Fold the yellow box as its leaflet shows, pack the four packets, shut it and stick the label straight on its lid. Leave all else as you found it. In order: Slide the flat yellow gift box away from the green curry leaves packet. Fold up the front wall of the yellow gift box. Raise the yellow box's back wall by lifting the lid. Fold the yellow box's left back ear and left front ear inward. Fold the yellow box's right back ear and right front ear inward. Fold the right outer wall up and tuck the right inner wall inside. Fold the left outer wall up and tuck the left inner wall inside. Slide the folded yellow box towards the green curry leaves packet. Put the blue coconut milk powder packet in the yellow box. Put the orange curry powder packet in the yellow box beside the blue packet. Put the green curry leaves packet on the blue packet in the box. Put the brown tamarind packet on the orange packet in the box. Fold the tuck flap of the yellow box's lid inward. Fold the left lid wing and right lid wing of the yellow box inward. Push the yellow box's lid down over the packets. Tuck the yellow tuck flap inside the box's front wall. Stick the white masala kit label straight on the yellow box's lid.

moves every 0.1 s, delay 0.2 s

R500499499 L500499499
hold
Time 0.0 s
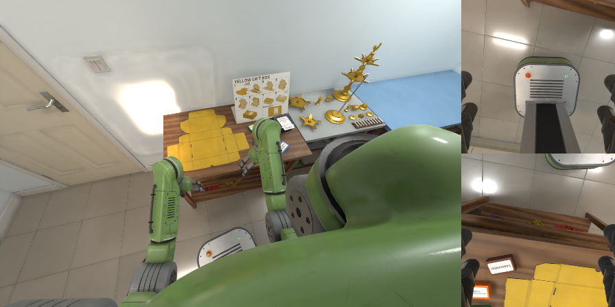C557 R530662336500600500408500460126t518426647i518574647m482574647r482426647e539624264 L448675306500600500591500540126t518574647i518426647m482426647r482574647e449631231 E476558

Re500506502 Le500499500
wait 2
Re500504501 Le500499500
hold
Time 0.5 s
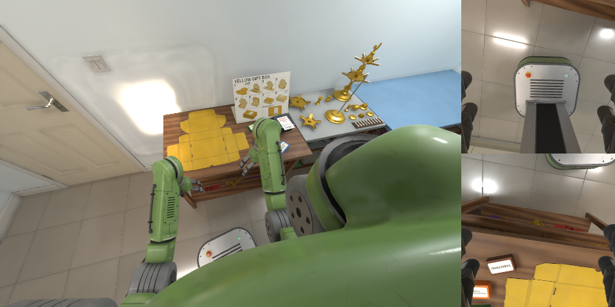C557 R530661336500600500408500460126t518426647i518574647m482574647r482426647e539625265 L448674306500600500591500540126t518574647i518426647m482426647r482574647e449630231 E476558

hold
hold
hold
B501500494
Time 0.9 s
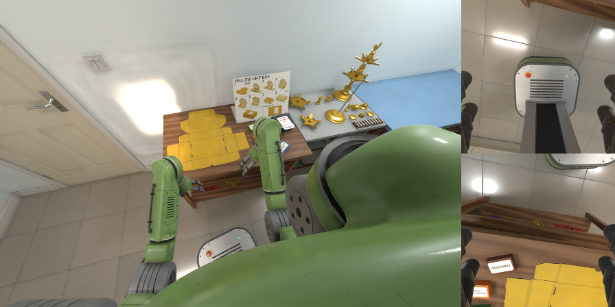C557 R530661336500600500408500460126t518426647i518574647m482574647r482426647e539626265 L448674306500600500591500540126t518574647i518426647m482426647r482574647e449629231 E476558

L500500499 B502499479
B504498461
B505497449
B506496447
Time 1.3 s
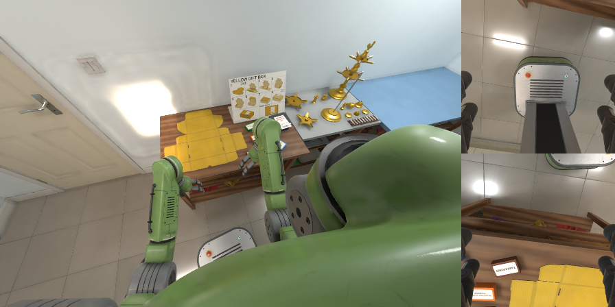C557 R530661336500600500408500460126t518426647i518574647m482574647r482426647e539626266 L448674306501600500591500540126t518574647i518426647m482426647r482574647e449630230 E476558

B505497455
B503498471
hold
hold
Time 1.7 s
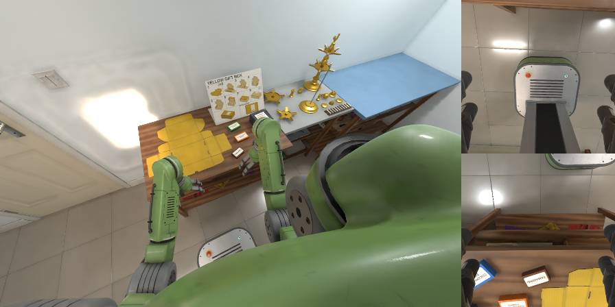C557 R530661336500600500408500460126t518426647i518574647m482574647r482426647e538626264 L448674306500600499591500540126t518574647i518426647m482426647r482574647e448629230 E476558

hold
hold
hold
hold
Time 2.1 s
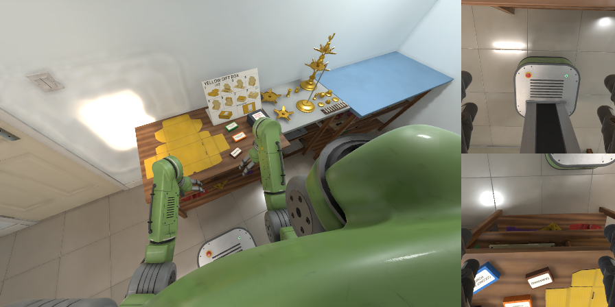C557 R530661336500600500408500460126t518426647i518574647m482574647r482426647e539626265 L448674306500600500591500540126t518574647i518426647m482426647r482574647e449630232 E476558

hold
hold
hold
hold
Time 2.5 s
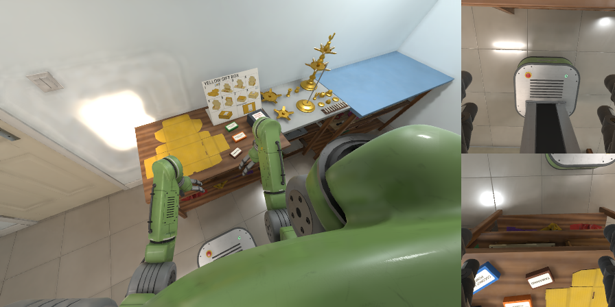C557 R530661336500600500408500460126t518426647i518574647m482574647r482426647e539626265 L448674306500600500591500540126t518574647i518426647m482426647r482574647e449629231 E476558

E513498
E537494
E559491
E564490
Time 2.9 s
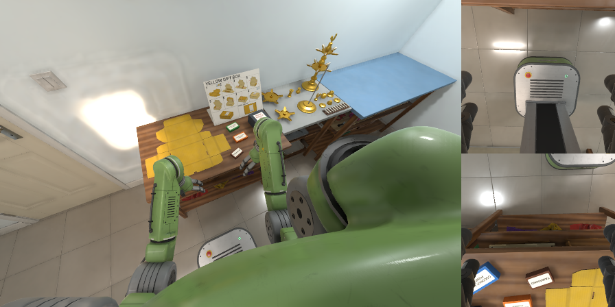C557 R539661333500600500405500467126t518426647i518574647m482574647r482426647e541626261 L454674310500600500594500533126t518574647i518426647m482426647r482574647e449630235 E480557

E547492
hold
hold
hold
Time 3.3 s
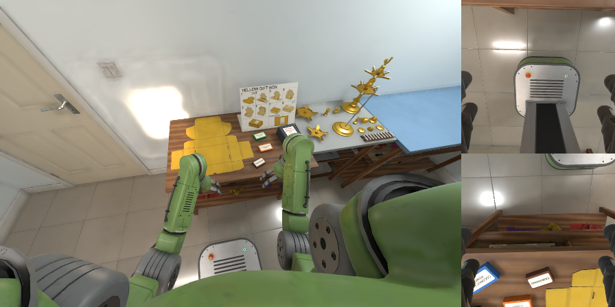C555 R557662323500600500401500486126t518426647i518574647m482574647r482426647e546627252 L470675316500600500599500514126t518574647i518426647m482426647r482574647e450630244 E492555

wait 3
Rt500502500i500498500m500498500r500502500 Lt500498500i500502500m500502500r500498500
Rt500508500i500492500m500492500r500508500 Lt500492500i500508500m500508500r500492500
Rt500512500i500488500m500488500r500512500 Lt500488500i500512500m500512500r500488500
Rt500510500i500489500m500489500r500511500 Lt500489500i500511500m500511500r500489500
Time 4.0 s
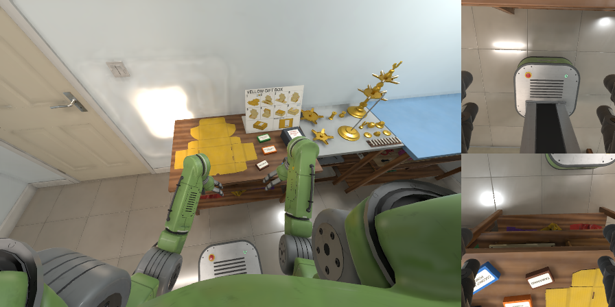C555 R558662323500600500401500487125t518430647i518570647m482570647r482430647e546627252 L471675316500600500599500513125t518571647i518430647m482430647r482570647e450630244 E492555

Rt500508500i500489500m500489500r500511500 Lt500492500i500511500m500511500r500489500
Rt500506500i500489500m500489500r500511500 Lt500495500i500511500m500511500r500489500
Rt500505500i500489500m500489500r500511500 Lt500495500i500511500m500511500r500489500
Rt500506500i500489500m500489500r500511500 Lt500494500i500511500m500511500r500489500
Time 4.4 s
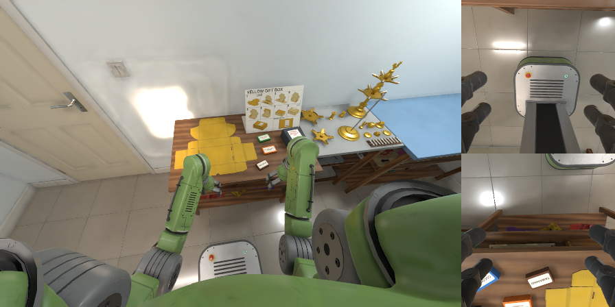C555 R558662323500600500401500487097t518442647i518555647m482555647r482445647e546627252 L471675316500600500599500513097t518558647i518445647m482445647r482555647e450630244 E492555

Rt500507500i500489500m500489500r500511500 Lt500493500i500511500m500511500r500489500
Rt500508500i500489500m500489500r500511500 Lt500492500i500511500m500511500r500489500
Rt500509500i500489500m500489500r500511500 Lt500492500i500512500m500512500r500488500
Rt500509500i500488500m500488500r500512500 Lt500491500i500512500m500512500r500488500
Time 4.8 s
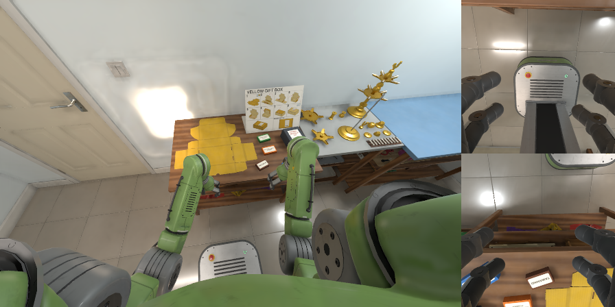C555 R558662323500600500401500487075t518451647i518542647m482542647r482458647e546627252 L471675316500600500599500513075t518549647i518458647m482458647r482542647e450630244 E492555

Rt500509500i500488500m500488500r500512500 Lt500491500i500512500m500512500r500488500
Rt500509500i500494500m500494500r500506500 Lt500491500i500505500m500505500r500495500
Rt500512499i500495499m500495499r500505499 Lt500488500i500505500m500505500r500495500
Ri500498499m500498499r500502499 Lt500488500
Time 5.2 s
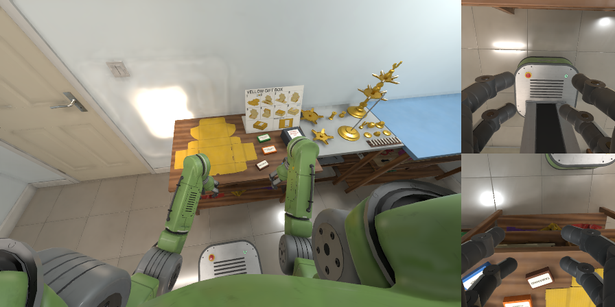C555 R558662323500600500401500487049t518464647i518529647m482529647r482471647e546627252 L471675316500600500599500513049t518536647i518471647m482471647r482529647e450630244 E492555

Rt500505499i500489498m500489498r500511498 Lt500495499i500511498m500511498r500489498
Rt500501500i500499500m500499500r500501500 Lt500498500i500501500m500501500r500499500
Rt500502500i500498500m500498500r500502500 Lt500498500i500499500m500499500r500501500
Rt500510498i500490497m500490497r500510497
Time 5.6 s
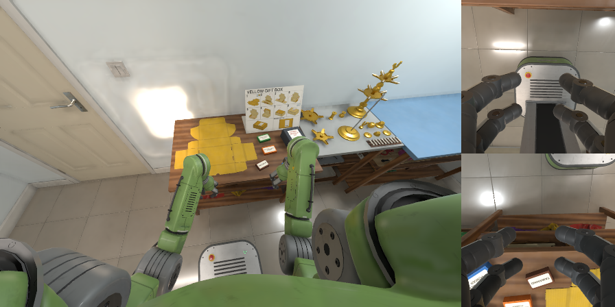C555 R558662323500600500401500487036t518471646i518522646m482522646r482478646e546627252 L471675316500600500599500513035t518528647i518478646m482478646r482522646e450630244 E492555

Rt500503501i500502501m500502501r500498501
Ri500505501m500505501r500495501
Rt500497501
hold
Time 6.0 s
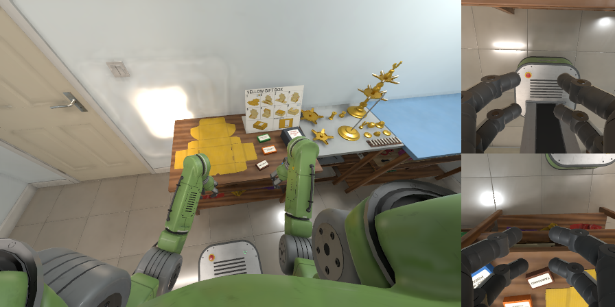C555 R558662323500600500401500487033t518475647i518524646m482524646r482476646e546627252 L471675316500600500599500513036t518526647i518474647m482474647r482526647e450630244 E492555

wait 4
R500499498 L500499498
hold
hold
hold
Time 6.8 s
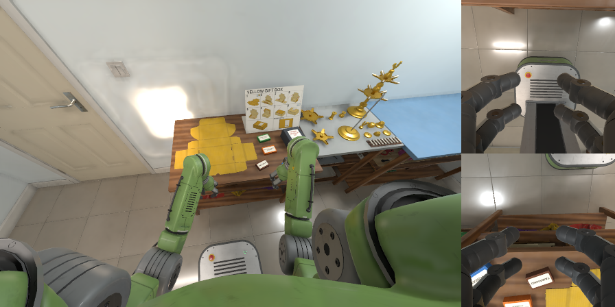C555 R558662322500600500401500487036t518474647i518526646m482526646r482474646e546627252 L471675316500600500599500513036t518526647i518474647m482474647r482526647e450630244 E492555

L499500499
L497500501501499501500
L492501504502497503500
L486501508504495506500
L481502512506494508500
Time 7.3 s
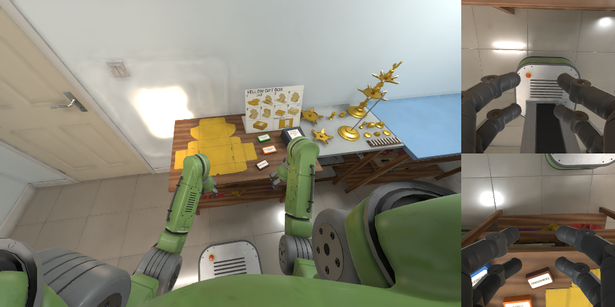C555 R558662322500600500401500487036t518474647i518526646m482526646r482474646e546627252 L470675317499600500599501514036t518526647i518474647m482474647r482526647e450631244 E492555

L475502516508492511500e500500501
L470500519510490513500e500499501
L464497523512488515500e500499502
L460495526515487516500e500501502
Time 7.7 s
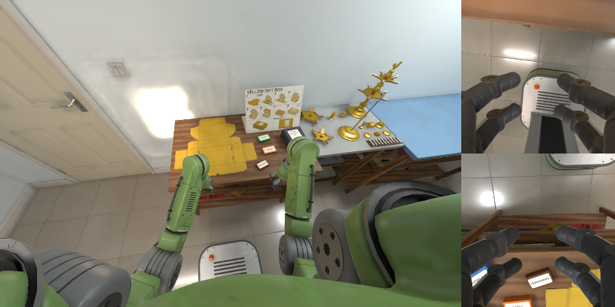C555 R558662322500600500401500487036t518474647i518526646m482526646r482474646e546627252 L460676323485599509596512525036t518526647i518474647m482474647r482526647e450631245 E492555

L457491529518487518500e500501502
L455485531520487519500e500501502
L455479533523488520500e500501502
L456474535526490520500e500502502
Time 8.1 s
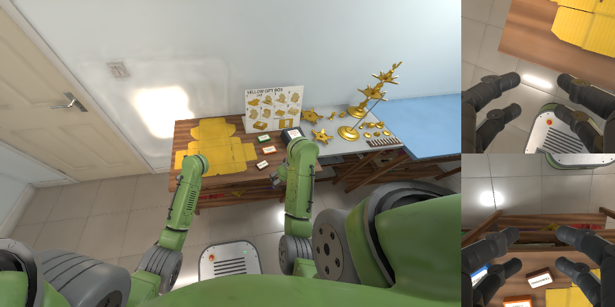C555 R558662322500600500401500487036t518474647i518526646m482526646r482474646e546627252 L440672337456586527583526550036t518526647i518474647m482474647r482526647e450631246 E492555

L460468536529493519500e499502502
L466462537531496519500e499501502
L473458539532500518500e500501503
L483456539531504516500e499502504
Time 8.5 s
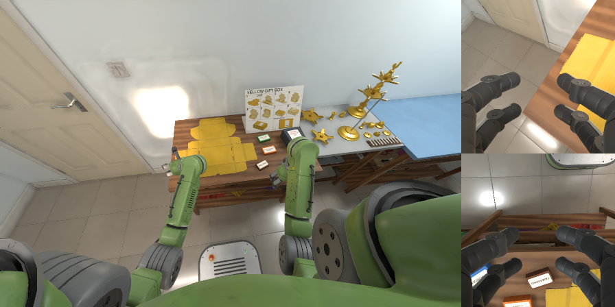C555 R558662322500600500401500487036t518474647i518526646m482526646r482474646e546627251 L424661352435560546570524568036t518526647i518474647m482474647r482526647e450632248 E492555

L494456539531509514500e499502504
L505456540530515512500e499501505
L515456542528520511500e499501507
L524458542524523509500e499500511
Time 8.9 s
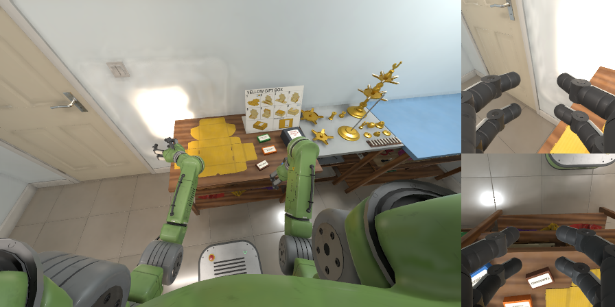C555 R558662322500600500401500487036t518474647i518526646m482526646r482474646e546627251 L418639372432515572573506568036t518526647i518474647m482474647r482526647e450632250 E492555

L532464540519526507500e499499513
L539475537513529505500e498499512
L542488533507530503500e497499512
L543501528500530501500e497498513
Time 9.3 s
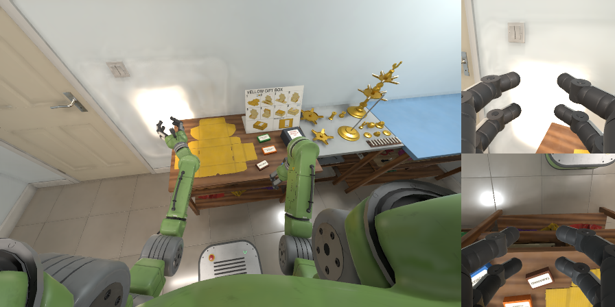C555 R558662322500600500401500487036t518474647i518526646m482526646r482474646e546627251 L432624390462486591592498538036t518526647i518474647m482474647r482526647e450631256 E492555

L541515523493529500500e496497513
L535525519488527500500e496497514
L526528516484523500500e495495516
L515529513480518500500e494493519
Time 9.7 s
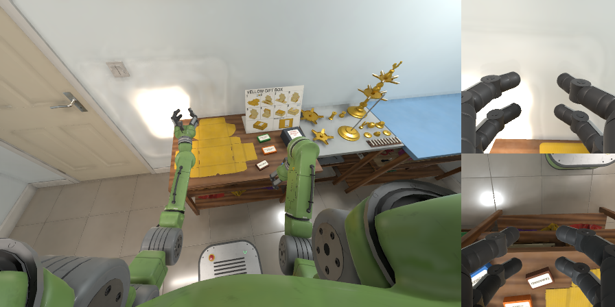C555 R558662322500600500401500487036t518474647i518526646m482526646r482474646e546627251 L450629401501492600600500499036t518526647i518474647m482474647r482526647e449630261 E492555

L503531510477513500500e493492519
L493533506475508500500e493491519
L485534501474503501500e493491518
L478533496475499502500e493491516
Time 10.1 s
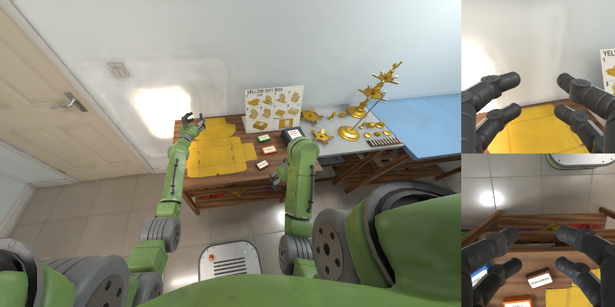C555 R558662322500600500401500487036t518474647i518526646m482526646r482474646e546627251 L454643406521523595598496480036t518526647i518474647m482474647r482526647e446627269 E492555

L472531492475496502500e493491515
L468527489476493502500e493491515
L466523487478491503500e493492513
L466519485481490503500e494492512
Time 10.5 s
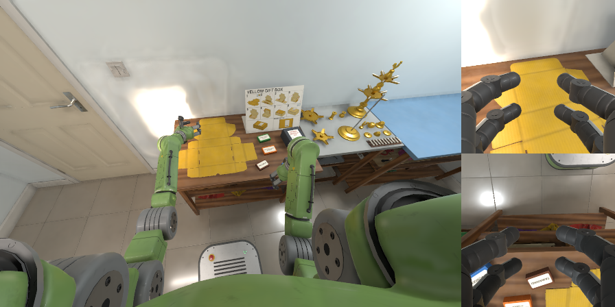C555 R558661322500600500401500487036t518474647i518526646m482526646r482474646e547626251 L444656404517552584599492485036t518526647i518474647m482474647r482526647e443624275 E492555

L467515485483490503500e494493511
L469511485485490504500e495493510
L473508486488491504500e496494508
L478505488490492503500e497495507
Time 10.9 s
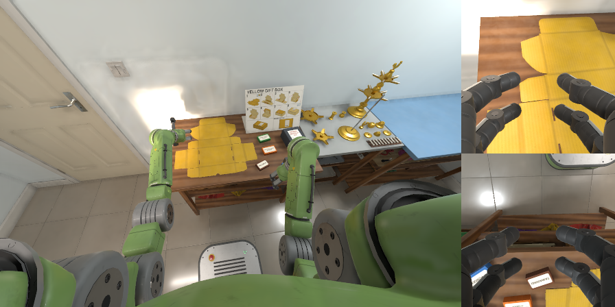C555 R558661322500600500401500487036t518474647i518526646m482526646r482474646e547626251 L428665397502575566600495503036t518526647i518474647m482474647r482526647e441621279 E492555

L484503490493494502500
L489501493495496502500
hold
L499499498499499500500
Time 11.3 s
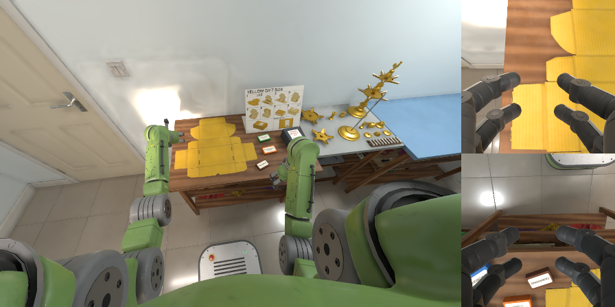C555 R558661322500600500401500487036t518474647i518526646m482526646r482474646e547626251 L420667392493582557599500512036t518526647i518474647m482474647r482526647e440620280 E492555

L500499499
hold
hold
hold
